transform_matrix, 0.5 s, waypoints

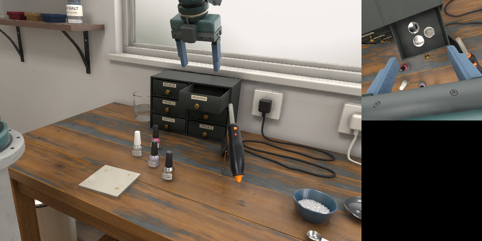R 481 -182 248, 38 -1 -93, -1 -100 0, 80. Camera -197 -491 368, 83 44 -35, 48 -88 4
matrix: 0.926 -0.006 0.378 0.481 -0.004 -1.000 -0.006 -0.182 0.378 0.004 -0.926 0.248; gripper: 0.080

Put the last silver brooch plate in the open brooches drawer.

done
